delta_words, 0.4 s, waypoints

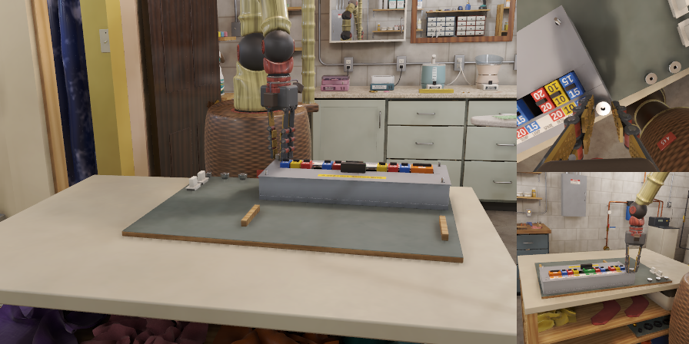R 51 313 1423, 0 100 0, -77 0 64, 29. Camera 410, -1 25 97, 100 3 0

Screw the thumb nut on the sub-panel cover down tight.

R away 1 ccw 35 close 18
